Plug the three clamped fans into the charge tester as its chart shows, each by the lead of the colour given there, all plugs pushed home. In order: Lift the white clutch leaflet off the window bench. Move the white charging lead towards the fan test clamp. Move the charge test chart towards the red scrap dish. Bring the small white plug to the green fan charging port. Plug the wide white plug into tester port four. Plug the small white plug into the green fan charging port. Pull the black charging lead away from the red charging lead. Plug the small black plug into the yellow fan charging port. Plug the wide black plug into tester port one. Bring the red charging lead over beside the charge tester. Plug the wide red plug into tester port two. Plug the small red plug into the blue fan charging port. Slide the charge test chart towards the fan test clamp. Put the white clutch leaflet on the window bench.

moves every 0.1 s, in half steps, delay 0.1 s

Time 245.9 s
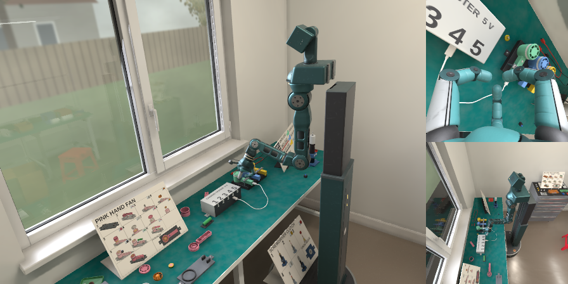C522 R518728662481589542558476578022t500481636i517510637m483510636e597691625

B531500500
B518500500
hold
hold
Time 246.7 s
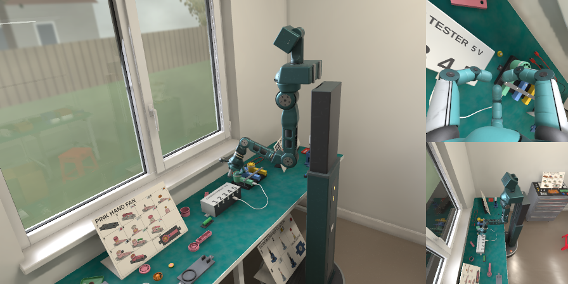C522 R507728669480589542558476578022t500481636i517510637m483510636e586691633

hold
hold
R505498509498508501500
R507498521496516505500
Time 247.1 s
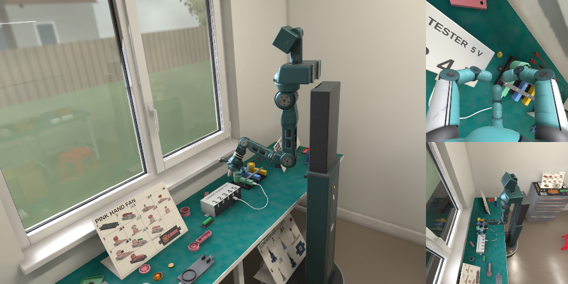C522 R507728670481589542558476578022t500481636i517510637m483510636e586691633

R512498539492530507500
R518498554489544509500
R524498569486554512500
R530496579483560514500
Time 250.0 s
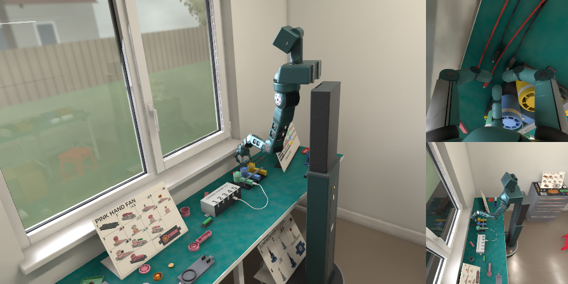C522 R527749743488599511571516432022t500481636i517510637m483510636e571684665

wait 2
R503512505499498498500
R506526515499494498500
R506538524499490498500
R506546527499488498500
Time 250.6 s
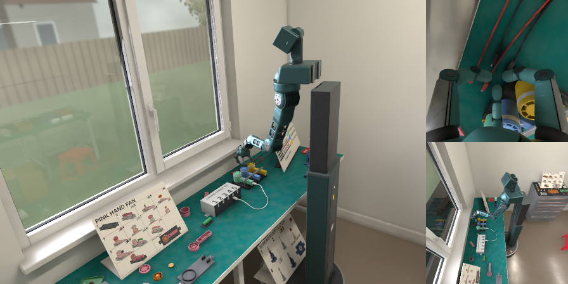C522 R528753745489599510574515434022t500481636i517510637m483510636e570683667

R502548524499492498500
R495542516500496500500
R493530508
R496518502
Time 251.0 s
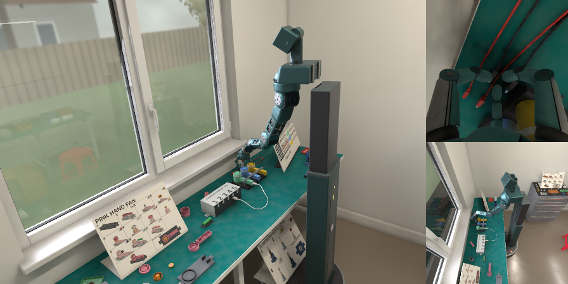C522 R528763750489599508577514438022t500481636i517510637m483510636e567677679

R498508501
hold
hold
Rt500502500i497498500m502499500
Rt500505500i495497500m504498500
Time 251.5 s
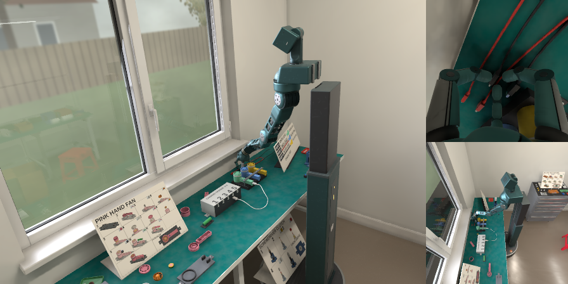C522 R527764750489599509577514438022t500481636i517510637m483510636e566674682

Rm504498500
Rt500504500i495497500m504497500
Rt500499500i499500500m504497500
Rm505497500
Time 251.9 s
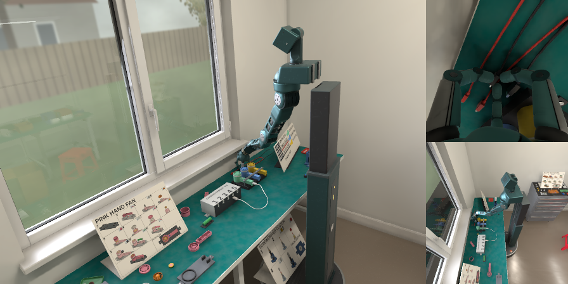C522 R527764750489599509577514438014t500485637i513507637m486508637e566674682

Rt500500499i499499499m501500499
Rt500505497i494496496m504498496
Rt500509495i489494492m508495492
Rt500511493i487492489m512493490
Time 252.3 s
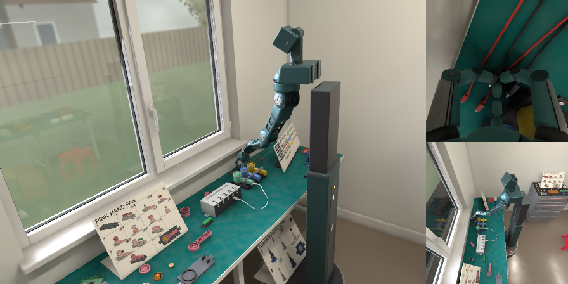C522 R527764750489599509577514438012t500484636i512507637m489506636e566674682

Ri488493491
Ri490494492m509495493
Ri492495493
Rm507496494
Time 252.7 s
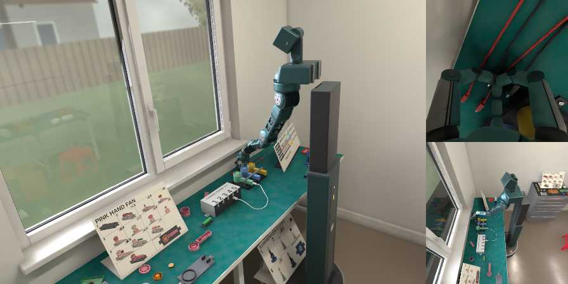C522 R527764750489599509577514438005t500483637i507504634m493504633e566674682

hold
R501494497
R503486496
R508474493
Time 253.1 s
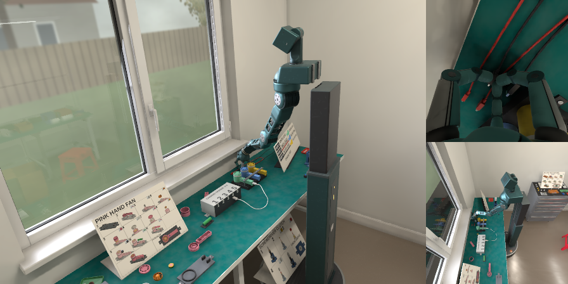C522 R527763750489599509577514438005t500483637i507504634m493504633e566675681

R510462492
R510458490
R510460490
R508470493
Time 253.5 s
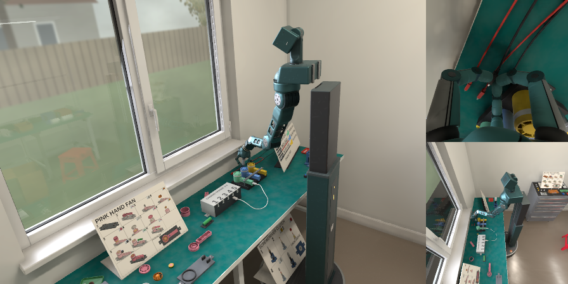C522 R529757749489599509577514438005t500483637i507504634m493504633e570680674

R505480497
R502490499
hold
hold
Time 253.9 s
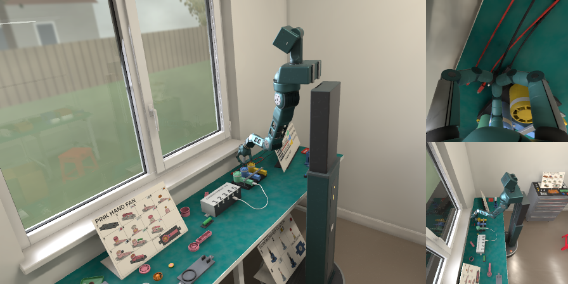C522 R530752748489599509577514438005t500483637i507504634m493504633e571682671

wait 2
R501494497
R504488495499498498500
R508482493500494496500
R508474493499490494500
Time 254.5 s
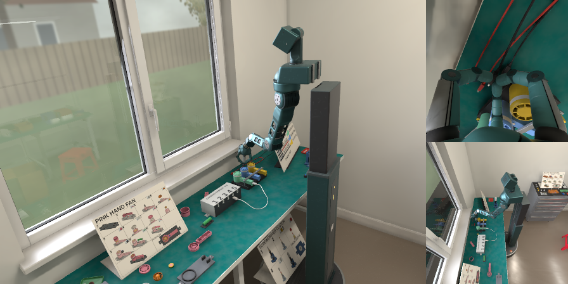C522 R531751747490599508578513438005t500483637i507504634m493504633e571682670

R510468492497482490500
R510464492494474485500
R510464492494466481500
R508466493492460477500
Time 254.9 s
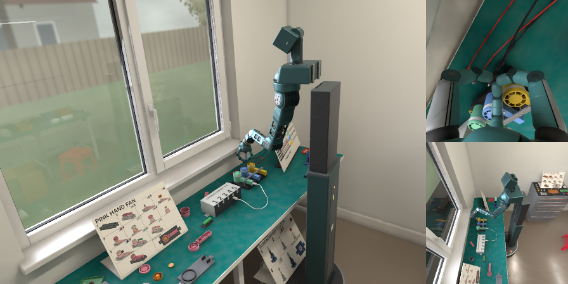C522 R533744745496600506586506449005t500483637i507504634m493504633e571682671

R508470493491456475500
R506470494490454474500
R506468494494452472500
R508468498496452472500
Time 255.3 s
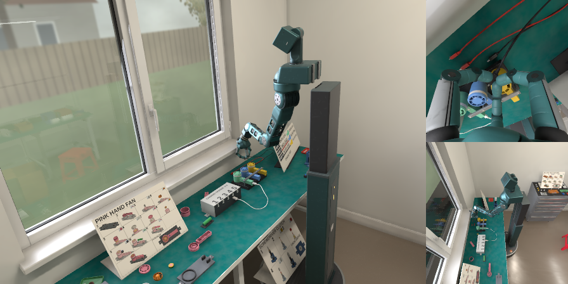C522 R535737744513599501597487479005t500483637i507504634m493504633e567677677

R510466501499452473500
R511466503502454474500
R516464507504452475500
R517462511506452474500
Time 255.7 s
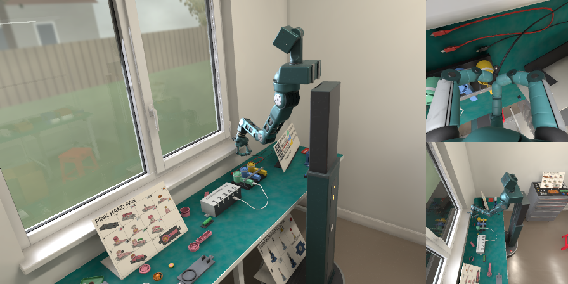C522 R537731744530595507595470510005t500483637i507504634m493504633e563674681

R518460513511452474500
R518460513512452475500
R520460512512452473500
R521460513512452473500
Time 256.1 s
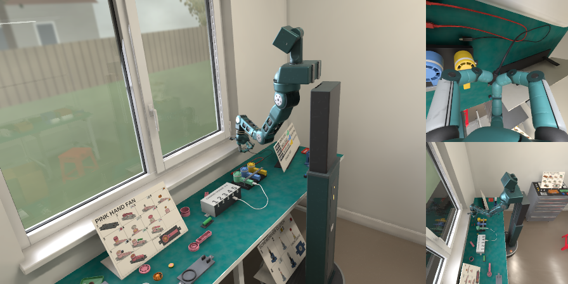C522 R542721747542586530575449543005t500483637i507504634m493504633e560674680

R521460513514454472500
R522458515516454471500
R525458516516456471500
R525458516518458470500
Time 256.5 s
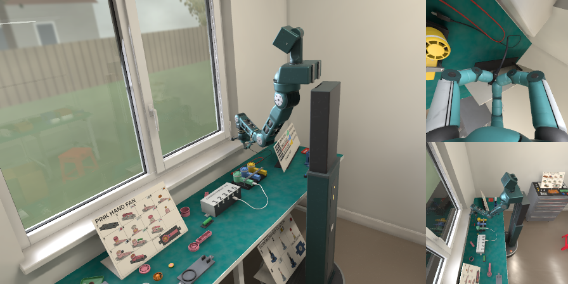C522 R547712751544572554543431558005t500483637i507504634m493504633e560677675

R525456516518458467500
R526454518517458465500
R527452520515460465500
R527450520511462462500
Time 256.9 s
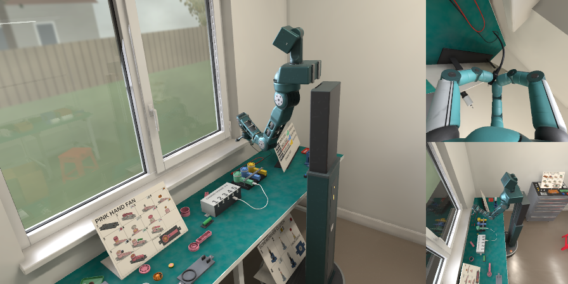C522 R552703755539556573512419557005t500483637i507504634m493504633e563681669

R528448521507466459500
R530446522504468457500
R529442523502470453500
R528440521502470453500
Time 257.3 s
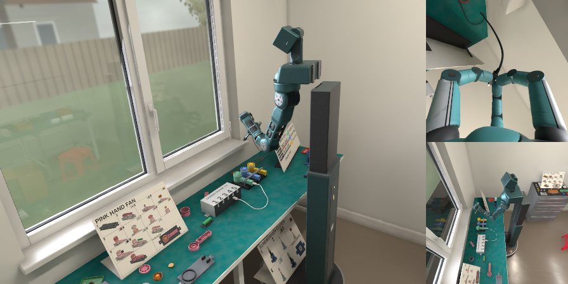C522 R559690760530539587468418548005t500483637i507504634m493504633e565682667

R526436518503468455500
R523436513503466460500
R518432508505462463500
R515430506508458468500
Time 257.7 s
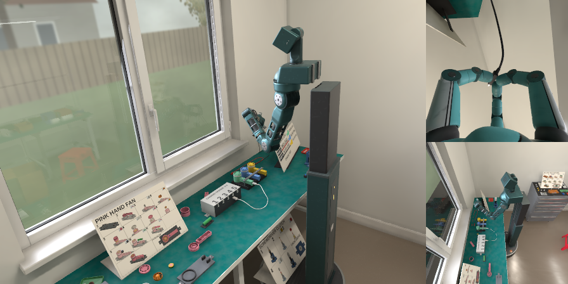C522 R564677764521531593436432537005t500483637i507504634m493504633e567683667

R513428499510454472500
R510422497512454473500
R510416497514456472500
R510410497516456471500
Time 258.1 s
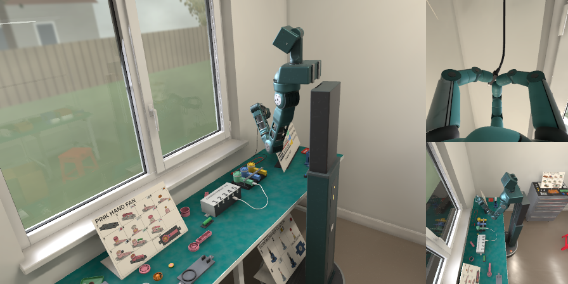C522 R566659765492522597413451504005t500483637i507504634m493504633e572684666

R506404494521456472500
R502400492524458473500
R497398490526460477500
R491400489527460478500
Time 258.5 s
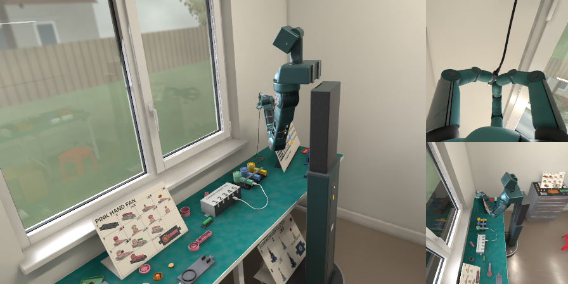C522 R567638764465512593409472469005t500483637i507504634m493504633e577682671

R487398484526458481500
R480398481524458485500
R475398479519460489500
R471396477514462492500
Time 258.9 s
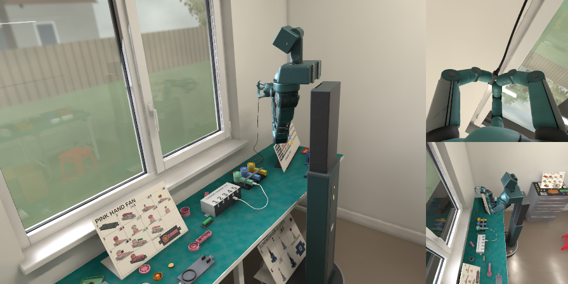C522 R563615760439503579421493440005t500483637i507504634m493504633e584675683

R468394474507466496500
R465394474504472498500
R466400475502480499500
R470408478500486500500
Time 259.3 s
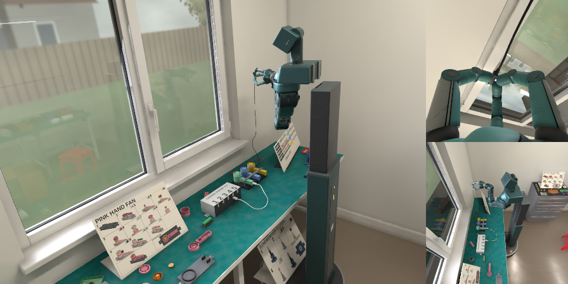C522 R556592754422501562438501422005t500483637i507504634m493504633e590658701

R475422479
R480438484501496502500
R485458490
R492476493
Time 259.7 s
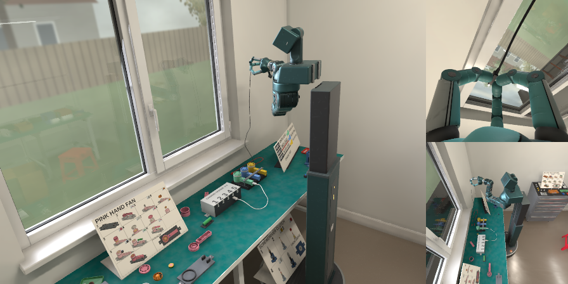C522 R551577750418501557443501418005t500483637i507504634m493504633e588641712

R496488497
hold
Rt500513491i493495494m506496495
hold
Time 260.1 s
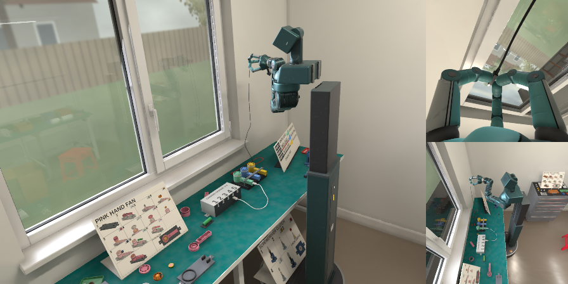C522 R549572749417500556444501417005t500483637i507504634m493504633e587637713

hold
hold
hold
hold
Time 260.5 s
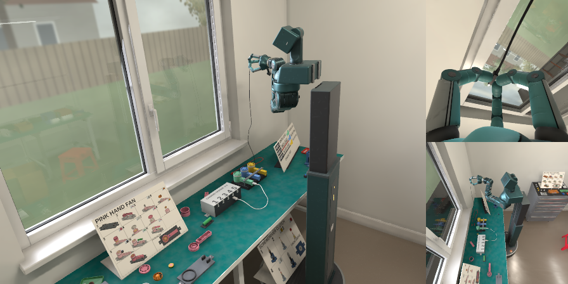C522 R549572749417500556444501417005t500483637i507504634m493504633e587637713

R494492497500498500500
R486482496500496500500
R480468497500492500500
R476456497499490498500
